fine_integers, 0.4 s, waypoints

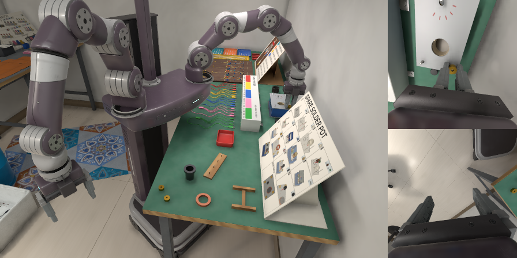R 239 -499 940, 0 0 -100, 0 100 0, 94. L 368 537 877, 0 0 -100, 81 59 0, 19. Base. Camera 756 -555 1482, -57 58 -58, 71 70 0
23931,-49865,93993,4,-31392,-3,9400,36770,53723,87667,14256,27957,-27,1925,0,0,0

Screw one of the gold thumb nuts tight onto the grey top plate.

23886,-49983,93935,3,-31405,-14,9400,36744,53694,87738,17901,25787,-48,3425,15,43,-2
